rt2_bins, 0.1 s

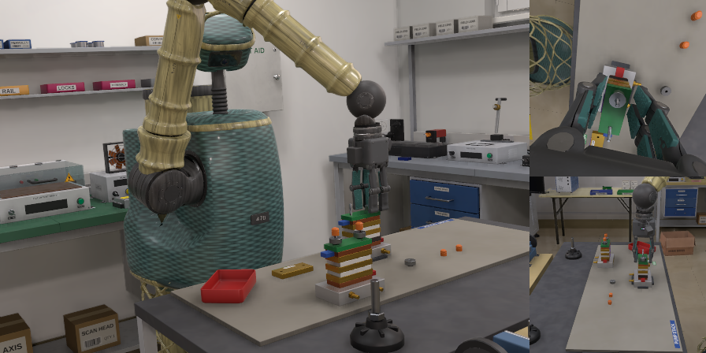R 547 54 132, 0 0 -100, 99 -16 0, 42. Camera 1482 -972 410, -78 61 -15, 62 78 -6

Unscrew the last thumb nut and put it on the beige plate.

0 128 128 128 128 128 128 249
